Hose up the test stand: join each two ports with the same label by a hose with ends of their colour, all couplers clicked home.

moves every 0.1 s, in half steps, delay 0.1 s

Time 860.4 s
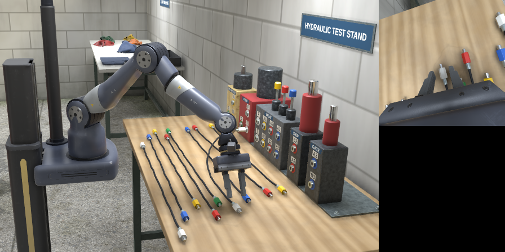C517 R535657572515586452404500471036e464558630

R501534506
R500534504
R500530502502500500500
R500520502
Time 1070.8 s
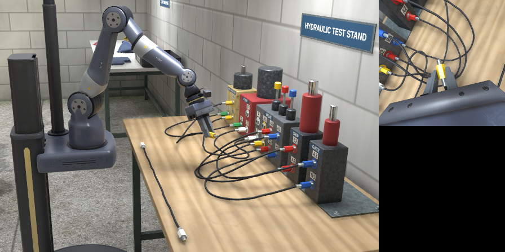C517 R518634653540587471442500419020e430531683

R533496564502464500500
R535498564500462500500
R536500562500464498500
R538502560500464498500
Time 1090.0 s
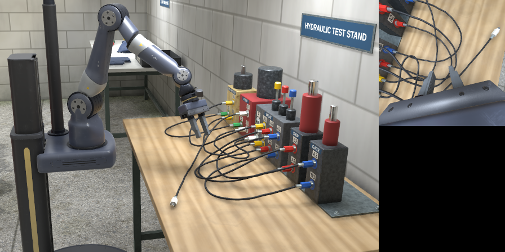C517 R509633644534587464427500432036e426530682

R459520397498538500500
R459522397498538500500
R459524397500538500500
R461524399500538500500
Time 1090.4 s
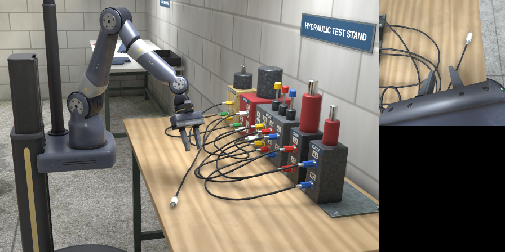C517 R500638621522587455410500456036e429532675

R461526399498538500500
R460530401498538502500
R460532403500538502500
R462538407500538500500
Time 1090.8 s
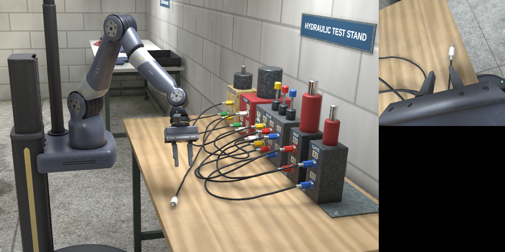C517 R492645599507587451401499484036e434537664

R466542420498536500500
R474542439498532500500
R484536462498524500500
R492524483498514500500
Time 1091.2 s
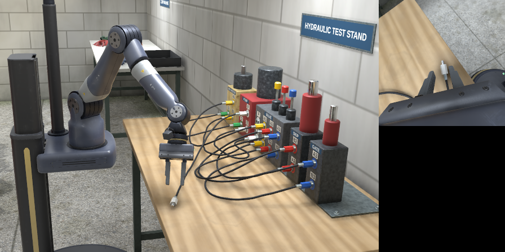C517 R485654583495587450400500510036e440546652

R496514496
R498504500500500500500
hold
R500498502
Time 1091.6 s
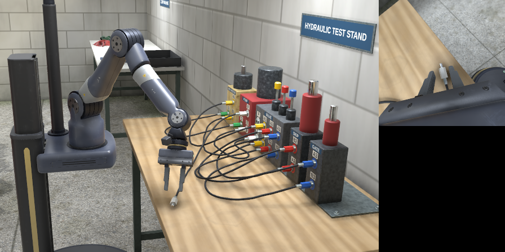C517 R485657581493586450401499514036e442549650

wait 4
R500500502
hold
hold
R500498502
hold
R500506502500500500497
R500522502500500498500
R502536502
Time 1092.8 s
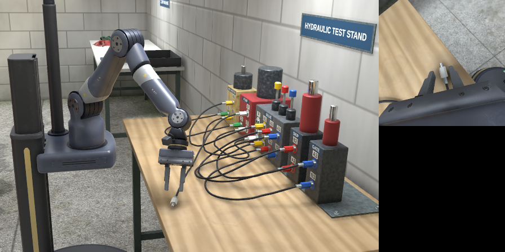C517 R485657582493586450401499514036e442549650

R500546502
R502540502
R500524502
R500510500
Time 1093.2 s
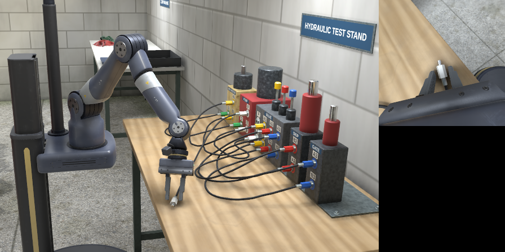C517 R485666582493587450401500514033e446553647

hold
hold
R498498502500500500467
R498500502
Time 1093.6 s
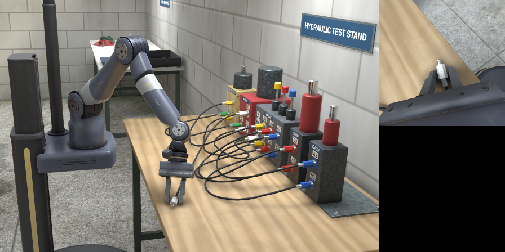C517 R486668582493587450401500514033e446554646

hold
hold
hold
hold
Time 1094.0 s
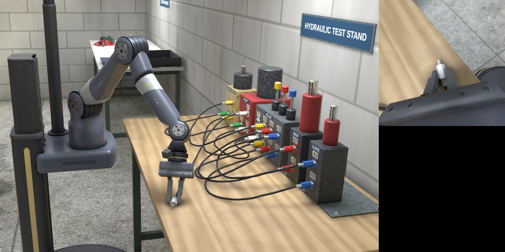C517 R485668582493587450401500514020e446554647

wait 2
R500488500
R502472502
R509446511500494500500
R518424520500486500500
R529420533500476500500
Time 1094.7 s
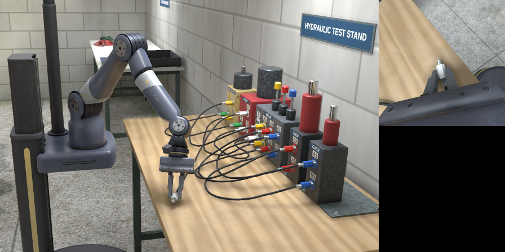C517 R486662583494587450401500512020e444551649

R537426546500468500500
R542440557500464500500
R543448565500464500500
R542458575500462500500
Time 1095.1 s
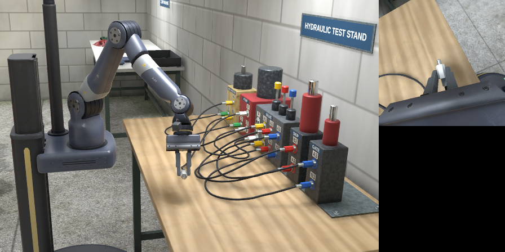C517 R494646592505587450401500489020e438542659

R542464581500462500500
R539472583500464500500
R535478584502464500500
R533482588502462500500
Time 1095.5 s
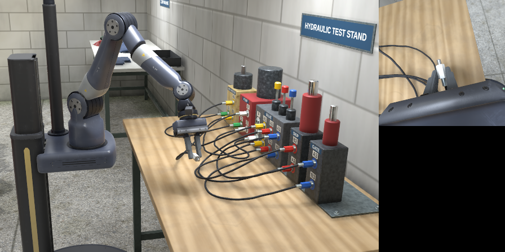C517 R503638610519586453408500462020e434536668

R531484590500462500500
R528486592500462500500
R528488592502464500500
R528492594502464500500
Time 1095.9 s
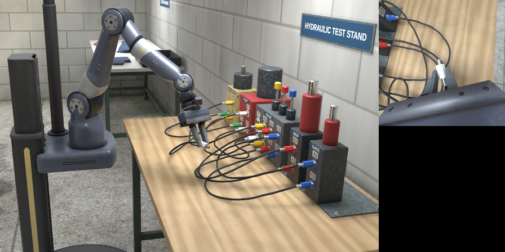C517 R510635629531586461423499437020e430532676

R526494593500462500500
R526494593500462498500
R526496593502464498500
R526498593502462500500
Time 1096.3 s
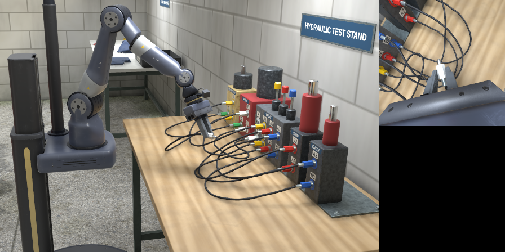C517 R517633650541586471443499418020e428531682

R526498593500462500500
R526500593500462500500
R528502594502462500500
R531502590502464500500
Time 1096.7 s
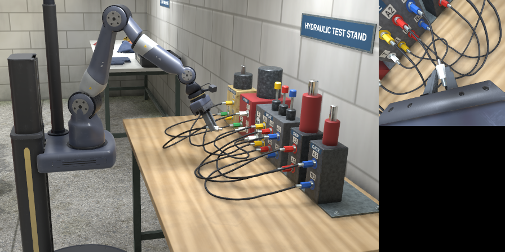C517 R523633671548587484469499405020e429531687

R535502590500462500500
R543504587500462500500
R550506580502464500500
R557508568502464500500
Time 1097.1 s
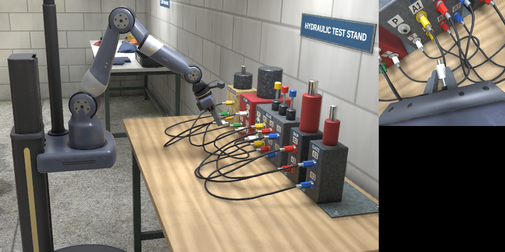C517 R531634691550587498498499400020e435533691

R564508555500466498500
R562506537500478498500
R558504524500488500500
R545500515
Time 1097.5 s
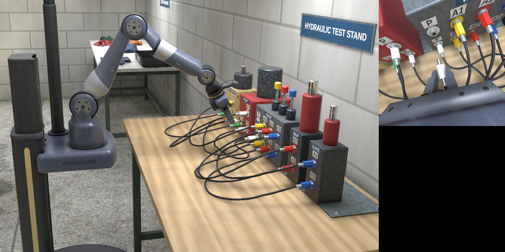C517 R545636703549587510521500402020e445540693

R529498507
R516498504
R506498501
R502498500
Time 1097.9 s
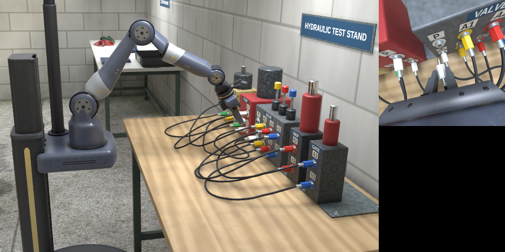C517 R552636706548587511523500403020e451544694

hold
hold
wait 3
R496498496
hold
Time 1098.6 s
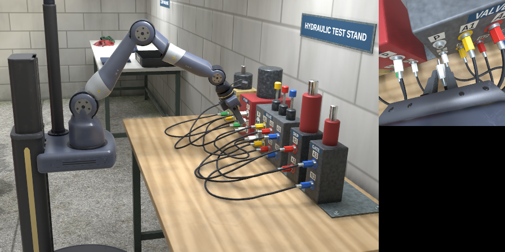C517 R553636706548587511523500403020e451544694

hold
hold
R505498494502498500500
R513498491
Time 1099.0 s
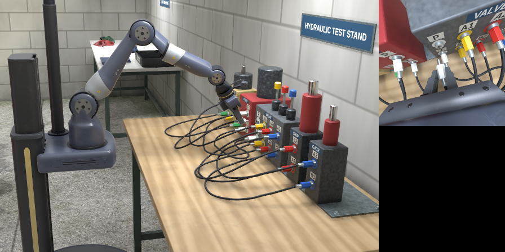C517 R553636706548587511523500403020e451544694

R519500490
R523498492
R521498494
R518498498
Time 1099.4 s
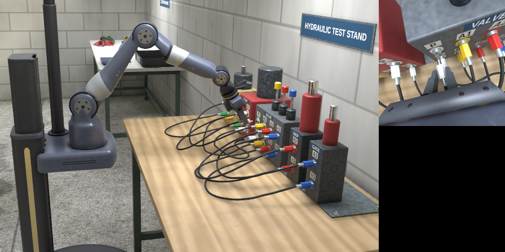C517 R557637704548587512524501403020e454547693

R520498502
R519498506
R523498507500500498500
R528496505
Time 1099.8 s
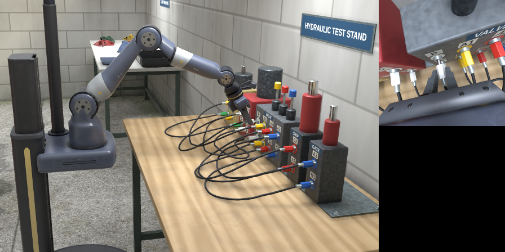C517 R562637705548587512524501403020e458550693

R534496506500500496500
R538496506501500492500
R540496506
hold
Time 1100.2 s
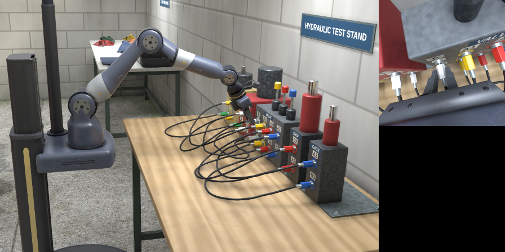C517 R564636705547587512524501403020e460552694

R530496505
R528496505
R512498501501500494500
R496498498
R492498495500500496500
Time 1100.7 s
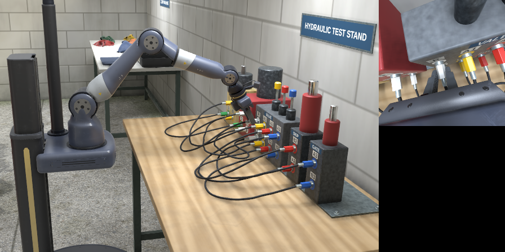C517 R565637705547587512524501403020e461553694

hold
R494498497
hold
R494498497500500500516
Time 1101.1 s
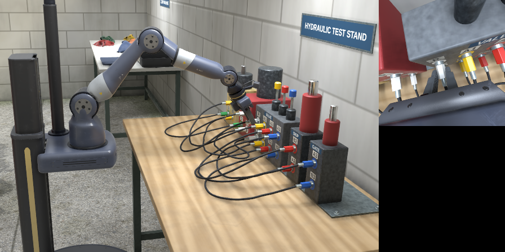C517 R565637705548587512524501403020e460551694

R496498498
R498496500
R494488499
R484476496
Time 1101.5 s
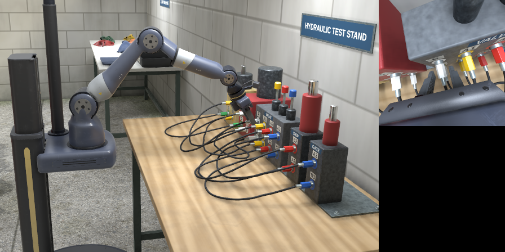C517 R564636705548587512524501403036e459551694

R463458492
R443446488
R431440489
R427442490500500500540
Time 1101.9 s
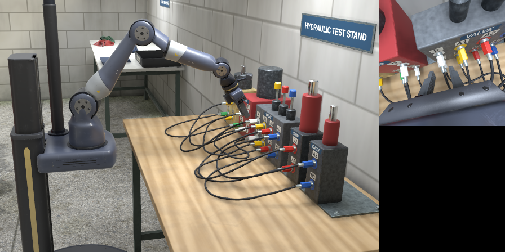C517 R555627703548587512524500403036e451544693

R424440492500500500540
R426438494500500500540
R432436497500500500540
R434432499500500500540
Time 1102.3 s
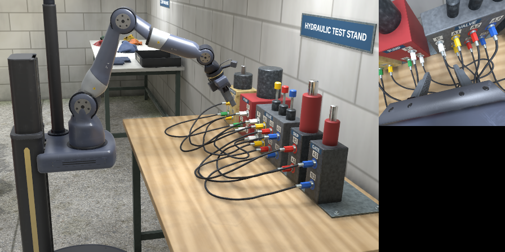C517 R539614702549586512524500403063e434533692

R438430501500500500532
R439430502
R449440503
R462450502
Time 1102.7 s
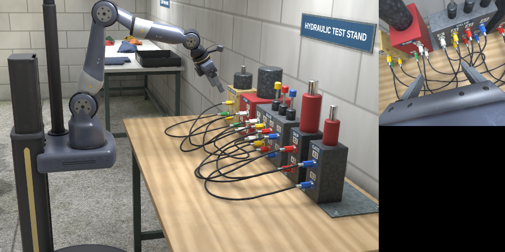C517 R525599702549586512524500403099e417527691

R478468502
R488484501
R496494500
hold
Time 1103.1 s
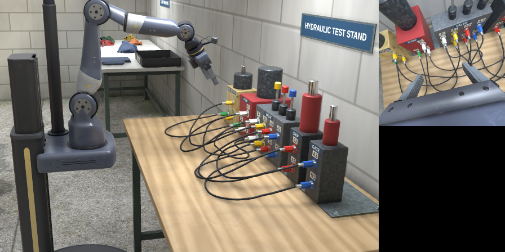C517 R521593703549586512524500403100e410525691

hold
hold
hold
hold
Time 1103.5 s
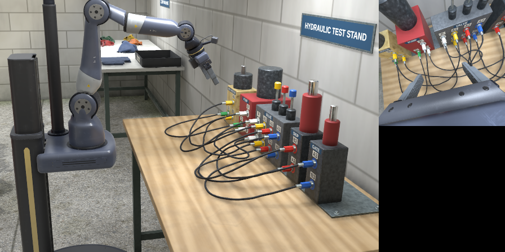C517 R521593703549586512524500403100e410525691

R500500500
hold
hold
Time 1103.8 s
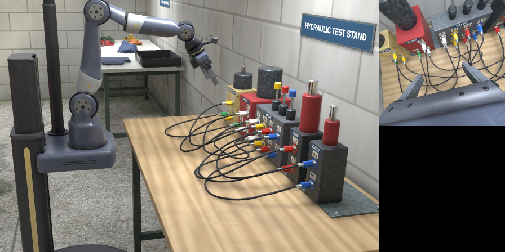C517 R521593703549586512524500403100e410525691

hold
hold
hold
hold
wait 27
done
